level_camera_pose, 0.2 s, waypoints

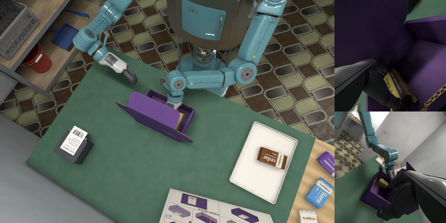R -235 816 423, 21 97 -16, 76 -26 -59, 63, tips 16 8 125, 21 86 125, 4 86 125. L -47 953 264, 20 97 -10, 45 0 89, 88, tips 16 4 125, 21 -100 126, 4 -97 125. Base. Camera 1847, -8 95 31, 100 8 0
R441704356521597484576474441063t500500500i500500500m500500500 L488738316520597490545500589088t500500500i500500500m500500500 B500500500

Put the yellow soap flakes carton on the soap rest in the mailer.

Rm500499501 L488740316520597490545500589072t500491501i500504501m500506501
